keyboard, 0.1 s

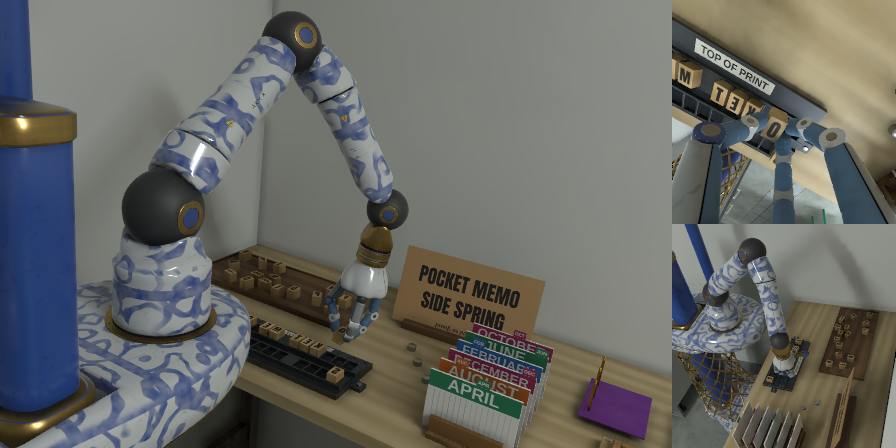R 79 538 1034, -17 99 1, 83 15 -53, 16, tips 0 -28 147, 9 4 147, -9 4 147. Base. Camera 611, 3 30 95, 99 -10 0

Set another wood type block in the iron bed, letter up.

> f5 s7 x15
